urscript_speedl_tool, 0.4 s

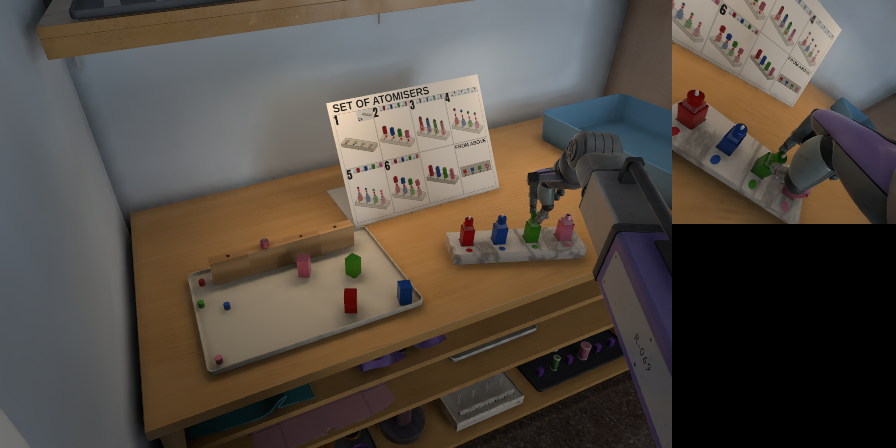R 393 571 825, 1 100 2, -3 -2 100, 0, tips 15 33 122, 16 64 122, 7 33 70, -8 29 64, -17 31 56. Base. Camera 1466, -3 57 82, 100 5 0

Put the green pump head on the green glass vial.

speedl(in_tool([-0.001, -0.001, -0.002, 0.00, 0.00, 0.00]), a=5)
rq_move(242)
set_thumb([0.000, -0.008, 0.000])
set_index([0.000, 0.008, 0.000])
set_middle([0.000, 0.000, 0.000])
set_ring([0.002, 0.000, 0.003])
set_little([-0.003, 0.000, 0.001])
set_base([0.000, 0.000, 0.000])
